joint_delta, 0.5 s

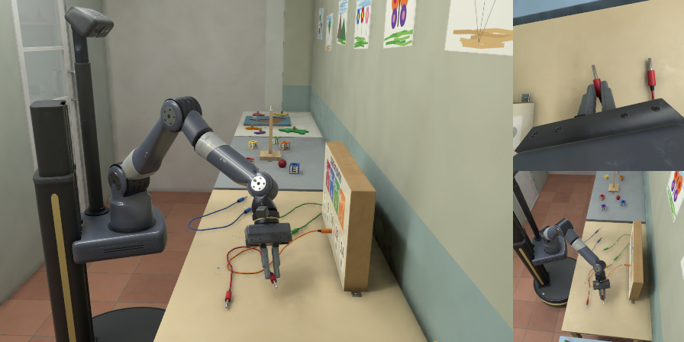R joints 55 52 61 -36 44 63, 366 -597 58, -8 -59 -80, -99 13 1, 12. Torso joints 378. Base. Camera 22 -1516 612, 30 91 -29, 95 -31 1

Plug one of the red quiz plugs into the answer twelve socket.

R489416568631424233488 B500500500
